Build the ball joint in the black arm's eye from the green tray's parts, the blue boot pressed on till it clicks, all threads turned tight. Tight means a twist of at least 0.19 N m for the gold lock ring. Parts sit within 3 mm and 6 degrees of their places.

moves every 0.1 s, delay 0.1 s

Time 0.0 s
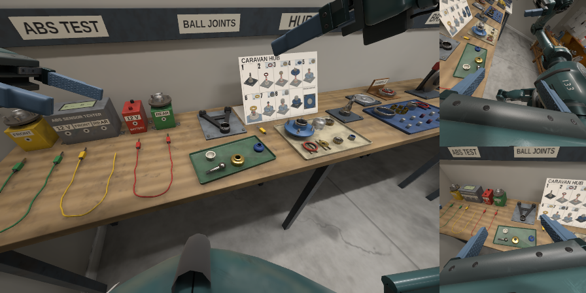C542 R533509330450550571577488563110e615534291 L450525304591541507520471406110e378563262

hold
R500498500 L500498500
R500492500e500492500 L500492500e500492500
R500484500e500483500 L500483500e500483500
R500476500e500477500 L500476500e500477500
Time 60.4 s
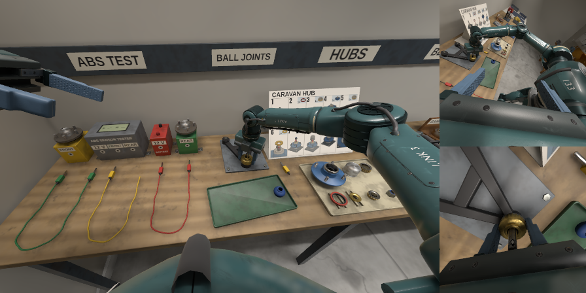C542 R529625369500600500580500440051e576545316 L450526304591541507520471406110e378563261

R500500500500479500500
hold
hold
hold
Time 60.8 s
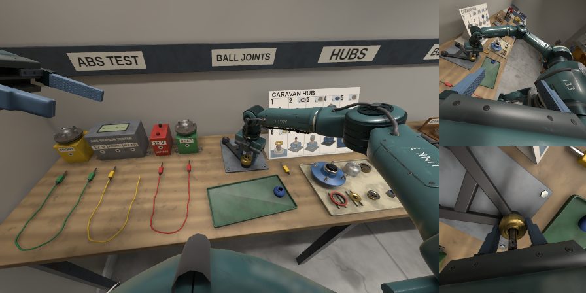C542 R529625370500600500583500445051e576546316 L450526304591541507520471406110e378564261

hold
R500500499500506500500
R500500499500513500500
R500500499500518500500
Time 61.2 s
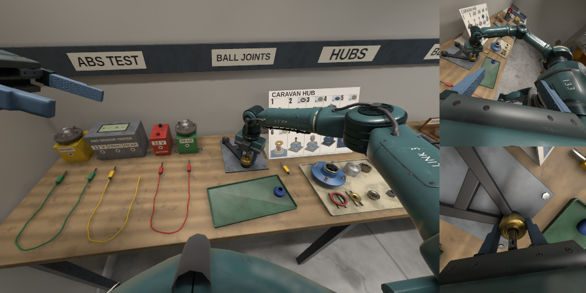C542 R529625370500600500581500442051e576546315 L450526304591541507520471406110e378563261

R500500499500518500500
R500500499500518500500
R500500499500517500500
R500500499500512500500
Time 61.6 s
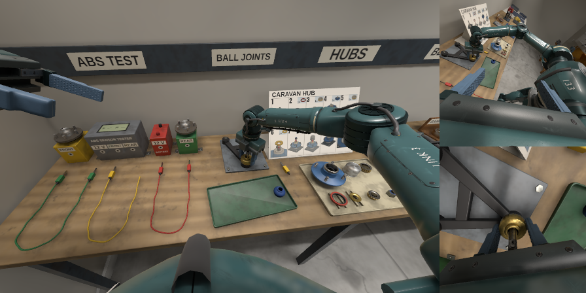C542 R529625370500600500565500424051e576546315 L450526304591541507520471406110e378563261

hold
hold
R500500499500502500513
hold
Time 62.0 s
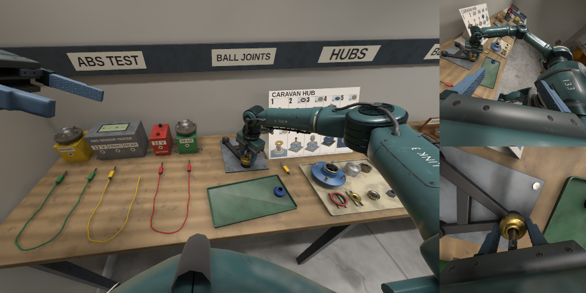C542 R529625370500600500560500420051e576546315 L450526304591541507520471406110e378563261

hold
R500500501
R500498501
R499489500
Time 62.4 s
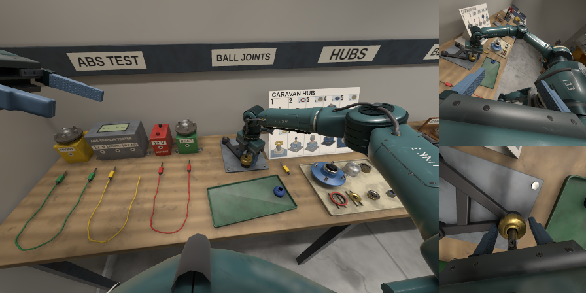C542 R529625369500600500559500419064e576546315 L450526304591541507520471406110e378563261

R500478500
R500465500
R502458498500500499496
R509465485501501497500
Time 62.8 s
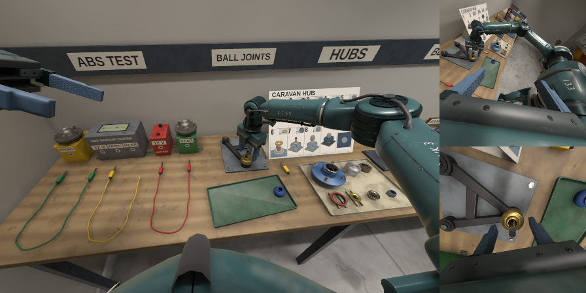C542 R529614369500600501559500419064e578541315 L450526304591541507520471406110e378563261

R517481471503502494500e526477490
R524497461504503492500
R526506457505503491500
R526512456505504491500
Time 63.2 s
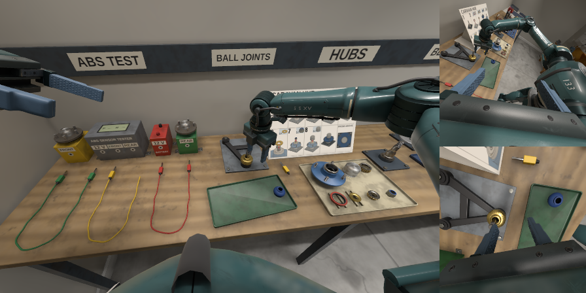C542 R536608357509599506556500417060e588532311 L450526304591541507520471406110e378564261

R526513457505504491500
R525514458505503491500
R523514461505503492500
R518511469504502494500
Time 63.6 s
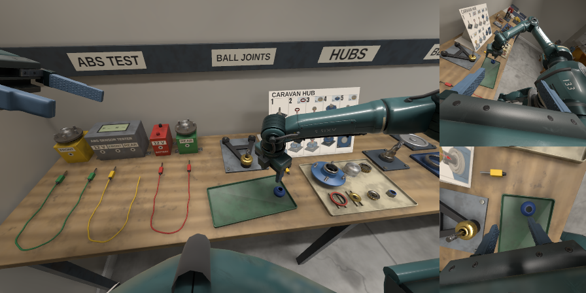C542 R547613340522597513552500415060e599531306 L450526304591541507520471406110e378564261

R514508478502502495500e508500495
R507504489e503498498
hold
hold
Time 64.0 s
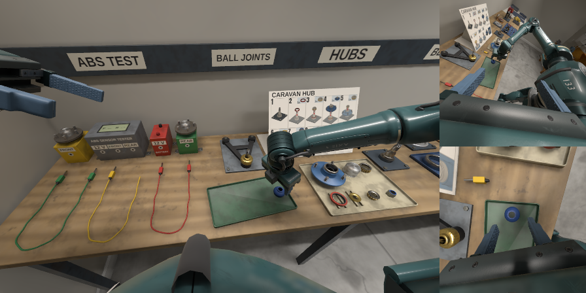C542 R552616332528595516550500414060e602531303 L450526304591541507520471406110e378563261

R500500500
R500502500
R502511501
R505521504
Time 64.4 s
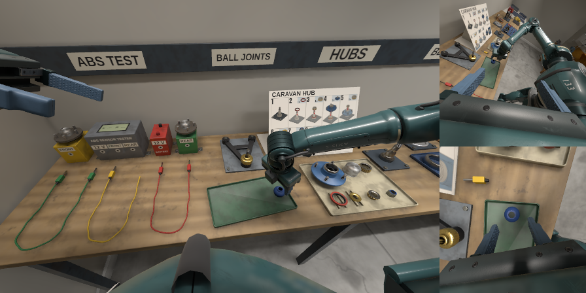C542 R552616332528595516550500414060e602531303 L450525304591541507520471406110e378563261

R507528505
R507529505
R506524504
R505516503
